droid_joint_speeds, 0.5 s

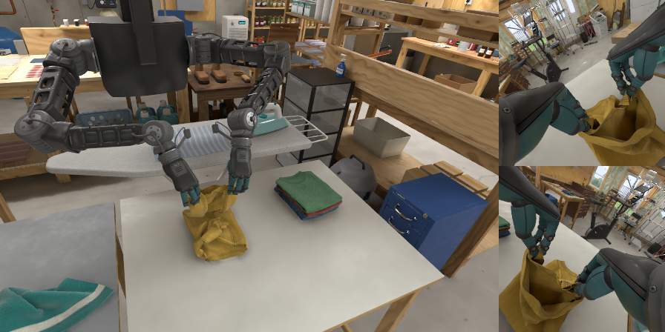R joints 62 25 -71 93 38 -70 60, 597 2 157, -2 15 -99, 99 15 0, 0, tips 18 42 124, 23 53 127, 8 50 125, -13 47 122. L joints 97 42 -114 97 66 -38 58, 609 123 163, -4 -16 -99, -96 26 0, 0, tips 16 -37 125, 22 -50 126, 6 -49 125, -13 -47 122. Torso joints 379. Base. Camera 1238 -170 740, -72 40 -57, 45 89 5

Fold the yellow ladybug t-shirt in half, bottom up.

[0.00, -0.15, 0.00, -0.42, 0.12, 0.15, -0.23, 1.00, 0.000, 0.000, 0.000, 0.000, 0.000, 0.000, 0.000, 0.000, 0.000, 0.000, 0.000, 0.000, -0.15, -0.23, 0.02, -0.45, 0.33, 0.05, -0.39, 1.00, 0.000, 0.000, 0.000, 0.000, 0.000, 0.000, 0.000, 0.000, 0.000, 0.000, 0.000, 0.000, 0.000, 0.000, 0.000, 0.000]
